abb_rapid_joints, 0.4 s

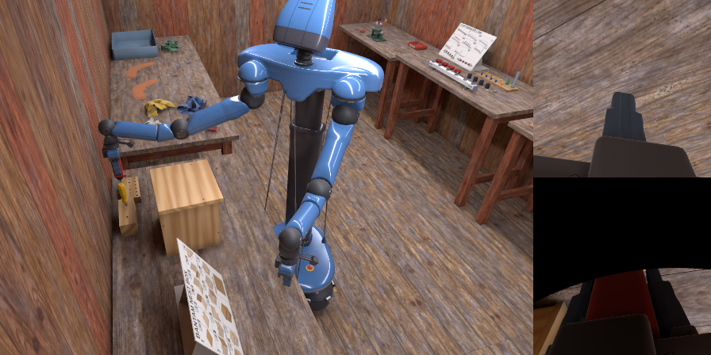R joints 56 62 42 0 -104 -8, 446 -758 197, 0 -1 -100, -75 -67 1, 46. L joints -1 53 49 0 -102 -85, 710 204 135, 0 0 -100, -100 -6 0, 0. Torso joints 613. Base. Camera 1607 475 1300, -75 -30 -60, -38 92 2
T_ROB_R: MoveAbsJ [55.9,62.1,41.6,-0.3,-103.6,-7.7], vmax, fine, tool0;
T_ROB_R: g_MoveTo 46.1;
T_ROB_L: MoveAbsJ [-1.2,53.2,48.7,-0.1,-101.8,-85.3], vmax, fine, tool0;
T_ROB_L: g_MoveTo 0.0;
Set_torso [612.6];
Set_base [0.0,0.0,0.0];

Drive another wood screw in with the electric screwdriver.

T_ROB_R: MoveAbsJ [56.0,62.2,41.8,-0.2,-104.0,-7.7], vmax, fine, tool0;
T_ROB_R: g_MoveTo 36.2;
T_ROB_L: MoveAbsJ [-1.2,53.3,48.5,-0.1,-101.9,-85.3], vmax, fine, tool0;
Set_base [0.0,0.2,0.0];
